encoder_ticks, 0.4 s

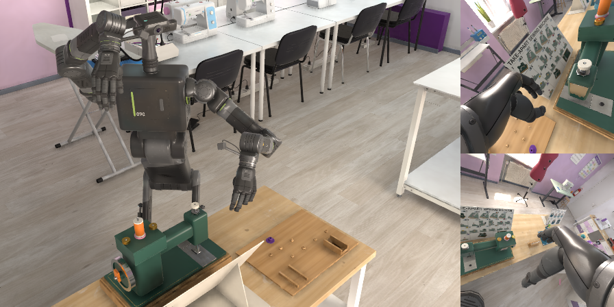R joints 131 2 -79 50 -94 101 -132, 503 9 667, 0 0 -100, 100 0 0, 96, tips 15 -12 123, 21 106 124, 4 106 125, -13 107 122, -28 104 102. L joints 25 52 -3 106 58 -83 27, 480 366 259, 1 -26 -96, -100 -9 2, 25, tips 15 -27 124, 24 -67 125, 7 -67 125, -10 -40 66, -21 -39 60. Torso joints 373. Base. Camera 1805 440 1280, -85 -5 -52, -6 100 -1
3534,2072,1150,2612,974,3194,545,96,15,-12,123,21,106,124,4,106,125,-13,107,122,-28,104,102,2335,2636,2012,3253,2704,1105,2354,25,15,-27,124,24,-67,125,7,-67,125,-10,-40,66,-21,-39,60,373,0,0,2048

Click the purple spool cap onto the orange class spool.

3534,2071,1149,2611,973,3193,543,96,15,-12,123,21,106,124,4,106,125,-13,107,122,-28,104,102,2062,2673,2151,3302,2658,1216,2323,25,15,-27,124,24,-67,125,7,-67,126,-10,-41,66,-21,-39,60,372,0,0,2048
